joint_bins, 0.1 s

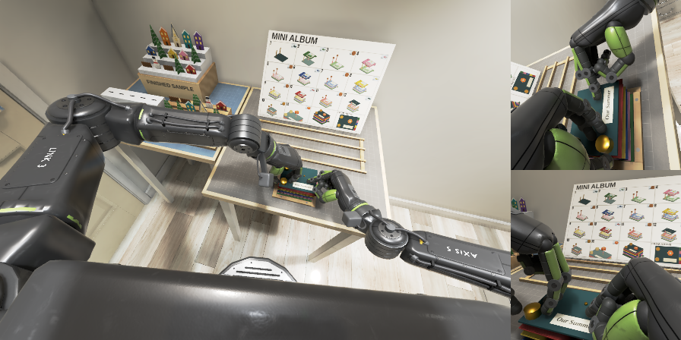R joints 28 70 -77 136 -39 -42 138, 378 -135 63, 38 65 -66, 91 -17 37, 0, tips 21 44 80, 17 51 125, 6 44 74, -10 40 66, -22 39 60. L joints 81 26 -95 113 66 -50 22, 379 -54 73, 0 0 -100, -32 95 0, 25, tips 15 -27 125, 24 -67 125, 6 -66 125, -10 -40 66, -21 -39 60. Torso joints 391. Base. Head 5 57. Camera 91 5 547, 55 5 -83, 9 -100 0

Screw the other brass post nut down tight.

128 128 128 128 128 128 128 0 128 128 128 128 128 128 128 128 128 128 128 128 128 128 128 112 121 140 135 99 93 170 58 128 126 128 128 130 128 128 130 128 128 128 128 128 128 128 128 128 128 128 128 128
